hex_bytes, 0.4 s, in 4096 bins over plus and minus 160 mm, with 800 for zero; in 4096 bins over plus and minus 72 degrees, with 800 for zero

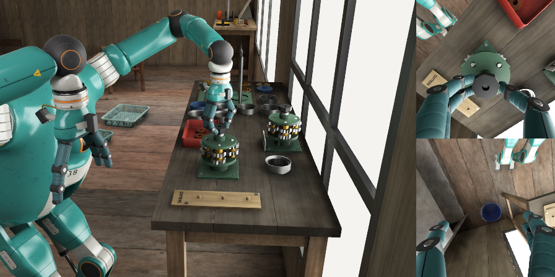R -241 386 684, 1 100 0, 33 -1 94, 126, tips 0 -75 146, 12 74 147, -12 74 147. L 39 479 1170, 0 100 0, 76 0 65, 37, tips 0 29 145, 12 -25 146, -12 -25 146. Base. Camera 633, 0 41 91, 100 -1 0

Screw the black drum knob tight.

80080080080080080000080080080080080080080080080080A80F7F480A804B2BD38800800800800800800800800800800800800
